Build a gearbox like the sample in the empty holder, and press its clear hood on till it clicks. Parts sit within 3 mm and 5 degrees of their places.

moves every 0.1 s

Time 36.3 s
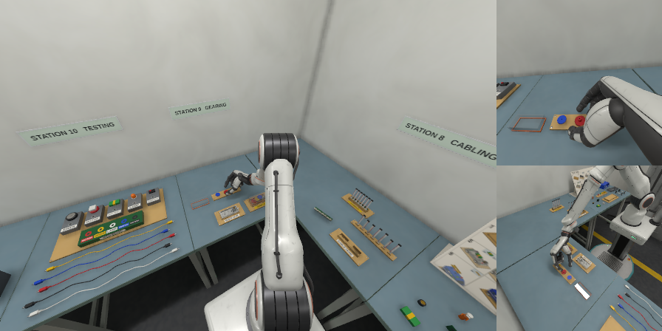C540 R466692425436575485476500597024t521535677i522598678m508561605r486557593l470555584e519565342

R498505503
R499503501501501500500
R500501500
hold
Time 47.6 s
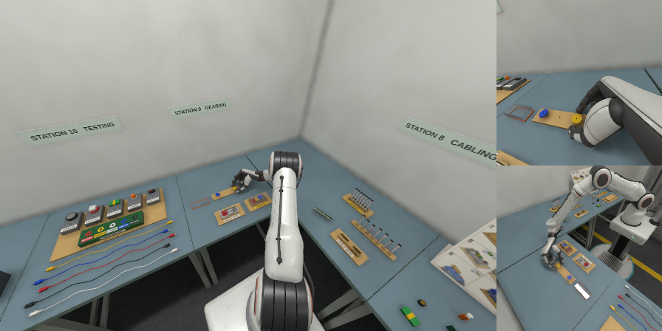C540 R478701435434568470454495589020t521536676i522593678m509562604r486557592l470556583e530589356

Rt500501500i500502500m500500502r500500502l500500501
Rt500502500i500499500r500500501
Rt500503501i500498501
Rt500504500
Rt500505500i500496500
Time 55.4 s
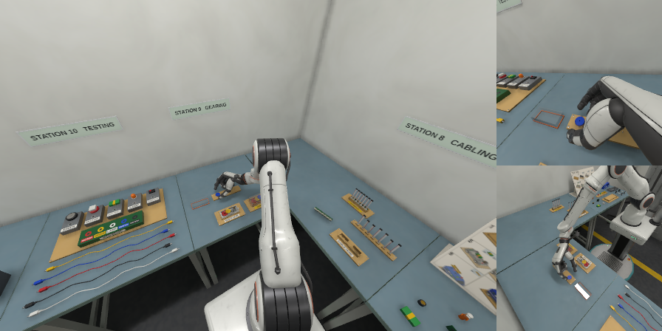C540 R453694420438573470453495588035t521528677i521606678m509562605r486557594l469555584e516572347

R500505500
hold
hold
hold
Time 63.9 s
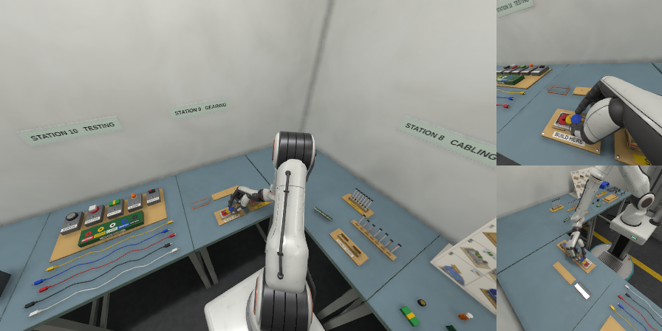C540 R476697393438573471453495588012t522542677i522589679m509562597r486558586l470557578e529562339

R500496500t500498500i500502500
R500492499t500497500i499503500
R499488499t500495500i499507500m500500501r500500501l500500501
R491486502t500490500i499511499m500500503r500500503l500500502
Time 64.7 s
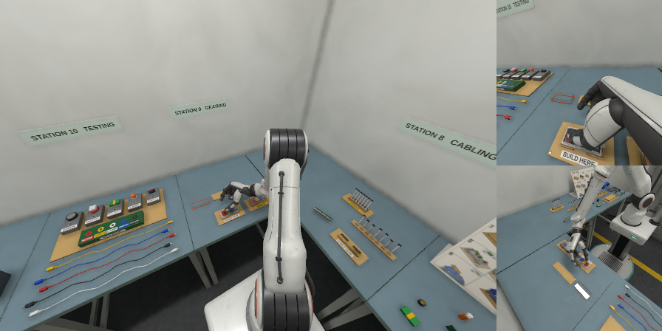C540 R464690396439573471454497589035t521528677i522605678m509561603r486556591l470555583e521558336

R452499512500501500500r500501502
R452500511
R453500512500501500500m500500501
R456501511500502500500
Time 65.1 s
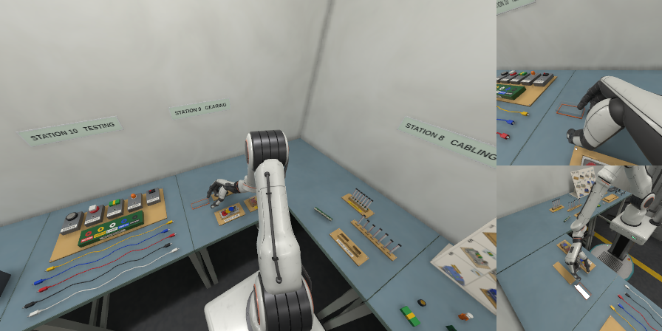C540 R443690401439573470454498589035t521528677i522606678m508562605r486557593l470555584e510561338

R459503510
R470506508
R479508505501501500500
R490509503
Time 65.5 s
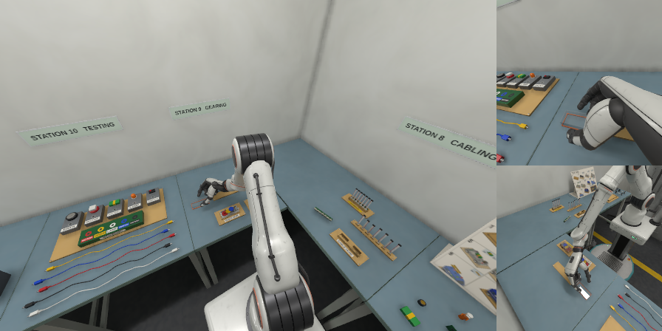C540 R429693405439573471455498589035t521528677i522606678m509562605r486557593l470555584e502565340

R496508501500501500500
R501506500
R501503499
R501502499
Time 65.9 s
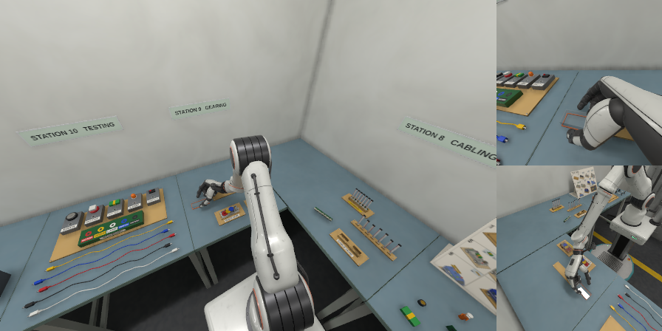C540 R428696405439573471456499590035t521528677i522606678m509562605r486557593l470555584e501567341

hold
hold
hold
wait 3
R499503503t500502500i500499500
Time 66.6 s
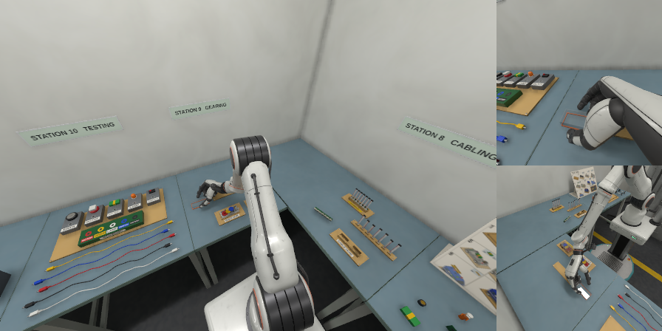C540 R428696406439574471456498590035t521528677i522606678m509562605r486557593l470555584e501567341

R497507507501500500500t500506499i500495499m500500497r499500498l501501498
R498509506t500502500i500499500m501500500r499500500l500500501
R499508503t500504500i500496500m500500498r500500499l500501499
R500506500t500498500i499500500m500500502r500500502l500500501
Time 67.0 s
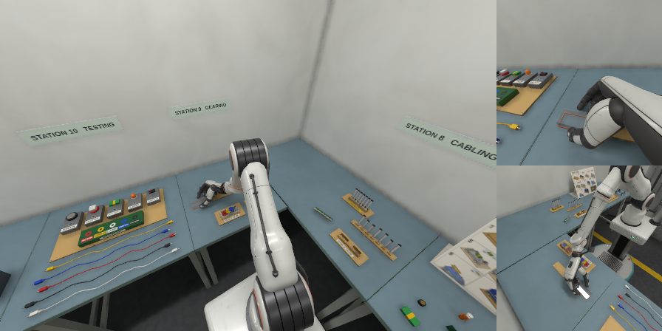C540 R427700408439574471456498590029t521532677i522603678m509562604r486557593l469556584e500571344

R500503499t500498500r500500501
R501501499
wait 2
Rt500502500i500499500
Rt500505500i500496500
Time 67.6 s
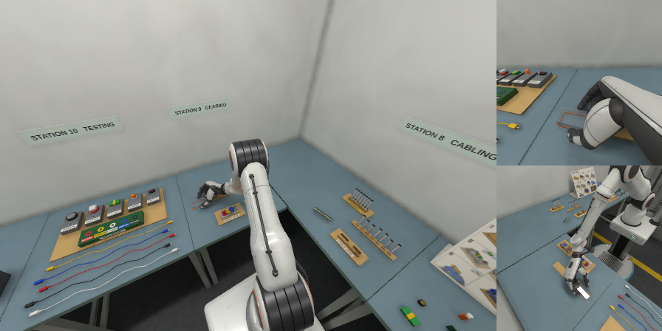C540 R427701408439574472456498590032t521530676i521604678m509562605r486557594l469556584e500571344

hold
Rt500504500
Rt500503500i500496500
Rt500503500
Rt500499500i500501500
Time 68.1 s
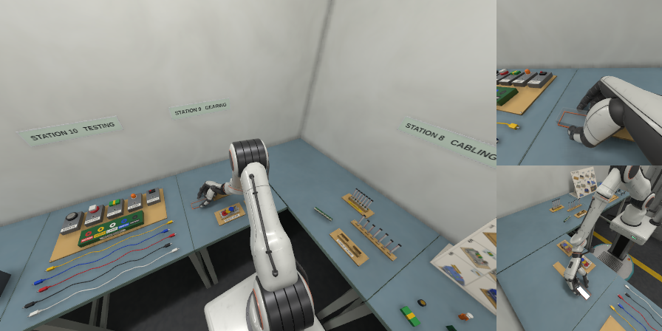C540 R427701408439574472456498590026t522534677i522601678m509562605r486557594l469556584e500571344

Rt500504499i500497499m500500498r500500498l501500499
Rm500499495r500500496l501501496
Ri500496499r500500496
Rm500500495r500500496l501501496
Rm500500496r500500496l500501497
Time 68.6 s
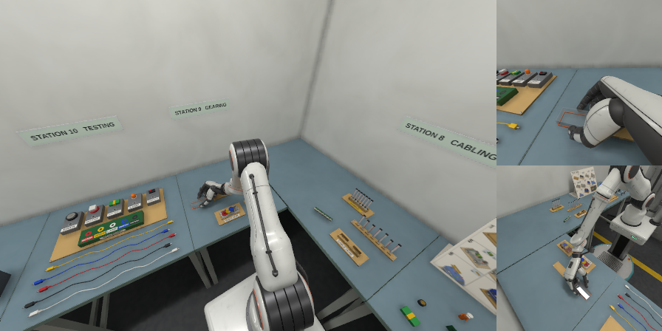C540 R427701408439574472456498590024t521536676i521600677m509561599r486557589l470557580e500571344

Rm500500496r500501496l500501497
Rm500501497r500501497l500501497
R500495500
R500489500m500501498r500502498
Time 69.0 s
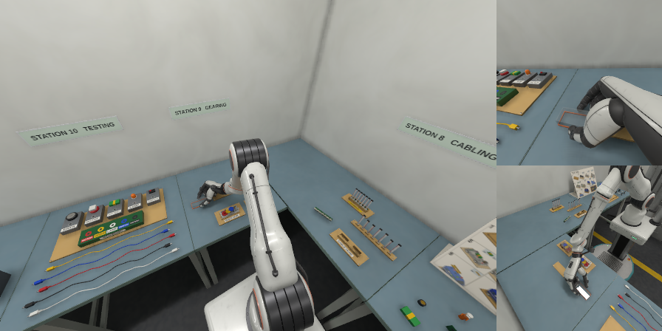C540 R427700408439574472456498590024t521536676i521600677m509562595r486558585l469558576e500571344

R502480499
R506473497
R518470493500499500500
R530472489
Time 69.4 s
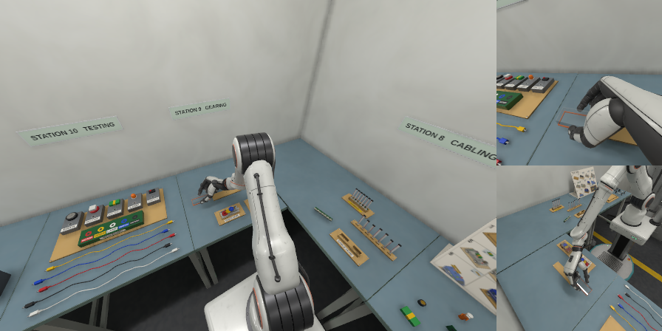C540 R432689406439574472456497590024t521536676i521600677m509562594r486559584l469558576e503563339

R541483485499499501500
R547493482
R549499481
R549500481499498500500
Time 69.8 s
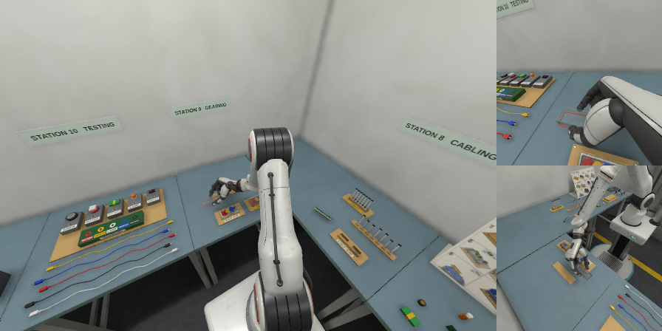C540 R449686400438574472456497590024t521536676i521600677m509562594r486559584l470558576e513557334

R548500482
R545501483499498500500
R536503485
R528506488
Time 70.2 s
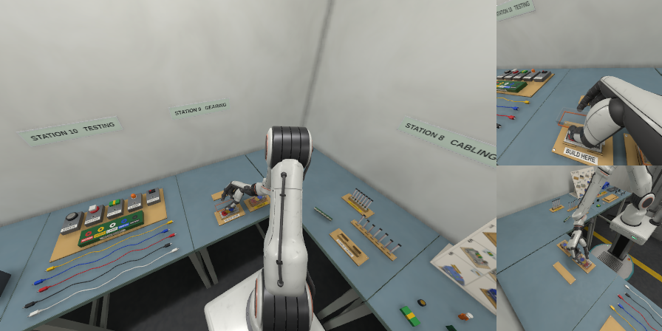C540 R469687393438573471455497589024t521536676i521600677m509562594r486559584l470558576e523555333

R518507492
R511507495
R505505497
R502504499500499500500
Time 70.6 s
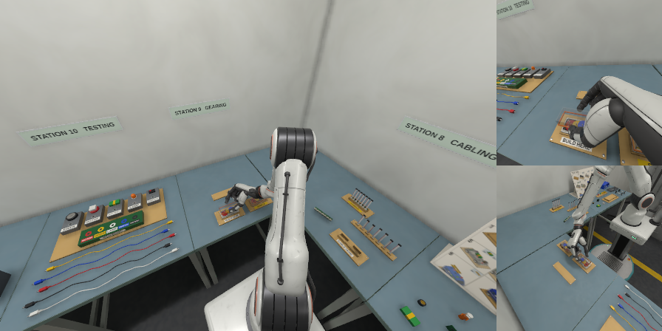C540 R474690391439573470454498589024t521536676i521600677m509562594r486559584l470558576e526556334

hold
hold
hold
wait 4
R501501499
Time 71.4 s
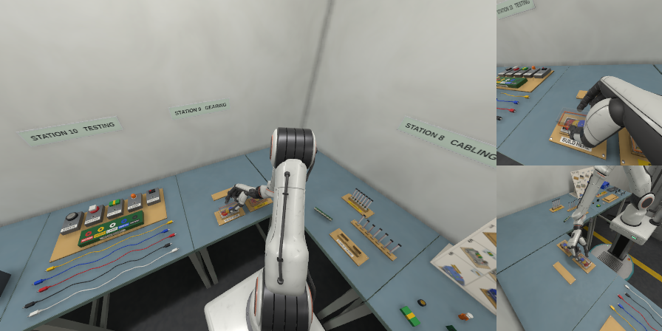C540 R474690391439573470454498589024t521536676i521600677m509562594r486559584l470558576e526557334

R501502498
R501504498
R500505499
R500506500
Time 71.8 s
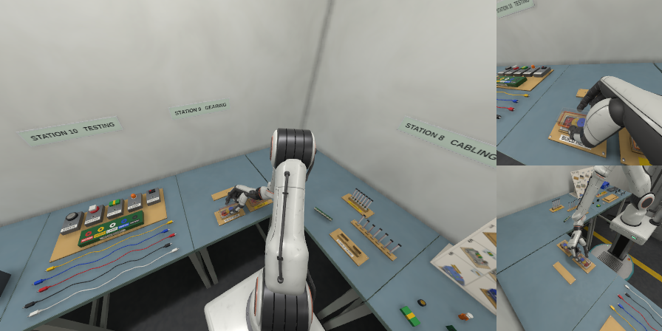C540 R474692391439573470454498589024t521536676i521600677m509562594r486559584l470558576e526558336

R500506499
R500507499
R500506499
R500504499
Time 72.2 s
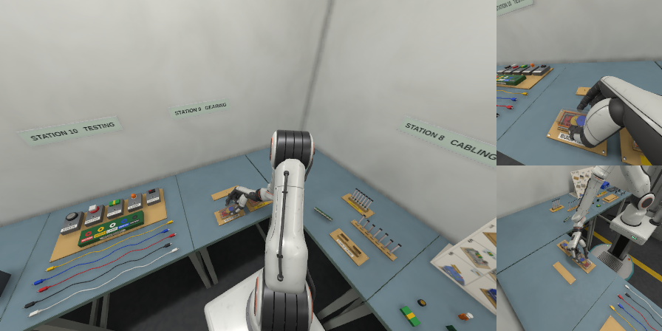C540 R474695391439573470454498589024t521536676i521600677m509562594r486559584l470558576e527560338

R500503499
R501502499500500499500
R501502499
hold
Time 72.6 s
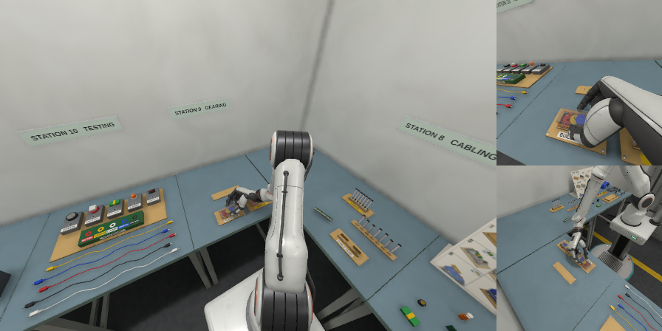C540 R474697391439574470454498589024t522536676i521600677m509562594r486559584l470558576e527561338

R500500499
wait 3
R500499499t500502500i501498500
Rt500499500i500499500
R500498499i500501500
R500496499t500498500i500502500
R500490499t500498500i500503500
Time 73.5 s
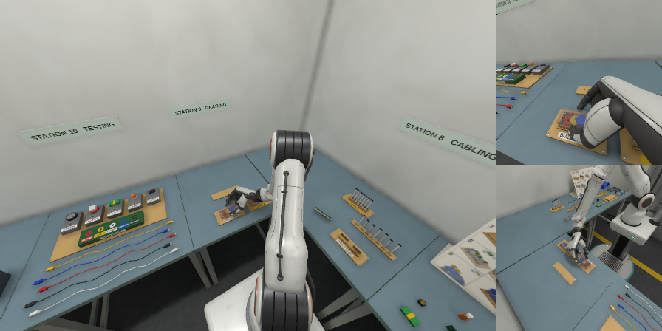C540 R474696391439574470454498589027t521534676i521601677m509562594r486559584l470558576e526560338

R499485500501500500500t500497500i500503500
R497483504503500496500t500495500m500500503r500499503l500499502
R493484508504500492500m500499507r500497504l501498504
R490489512505500489500t500497500i500501500m500500508r500497505l501498504
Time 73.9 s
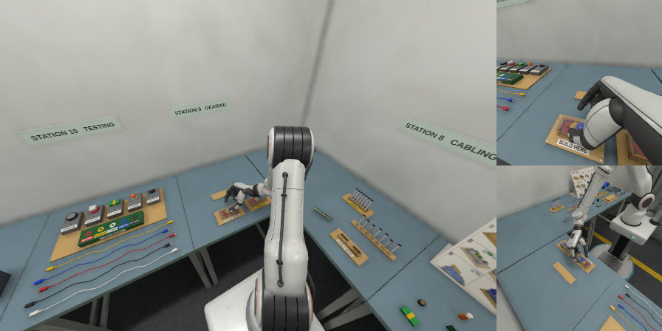C540 R472689394445579473454498589032t521529676i521604677m509561599r486557587l470556579e524555332

R488495513506500487500m500500507r500498504l501498504
R489498512507500488500t500499500r500500503l500500502
R492500509506500491500r500500503l500500503
R496505505503500495500m500500501
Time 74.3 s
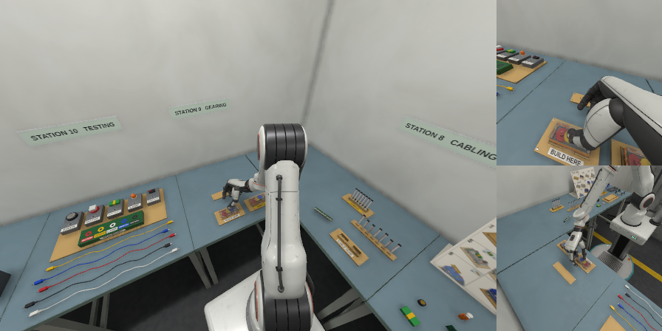C540 R469690399458589480453498588034t521528676i521605678m509562604r486556592l470555583e518551328

R498508502502500498500r500500502l500500503
R500510500501500499500m500500501r499501502
R500512498
R499514498
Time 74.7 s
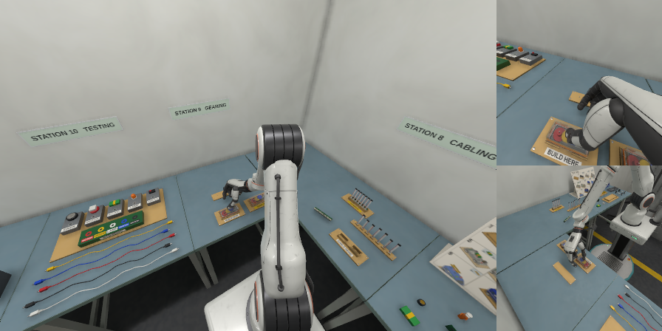C540 R469692400460589479453499588035t526528676i521605678m509562605r486557594l469555585e517552329

R498517497t495500501
R497518496t492501501
R496518495t489501501
Rt487501501
